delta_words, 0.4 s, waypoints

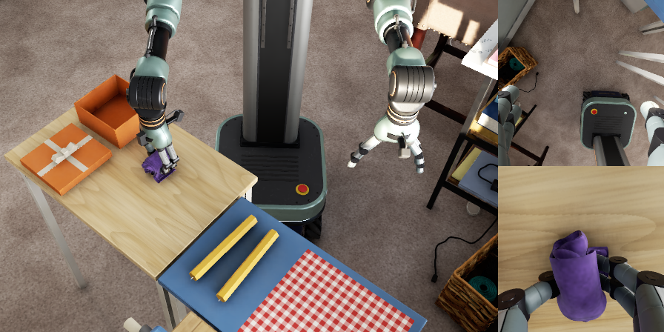R -211 1052 865, 0 100 0, 72 0 -70, 21, tips 0 -19 145, 12 18 146, -12 20 147. L 312 936 772, 0 100 0, -100 0 3, 126, tips 0 75 145, 12 -74 147, -12 -74 147. Base. Camera 1078, 1 78 63, 100 -1 0

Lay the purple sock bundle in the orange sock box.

R left 11 up 67 away 14 close 1t500501500i500500501m500499500 L right 0 tipaway 0 B500500500
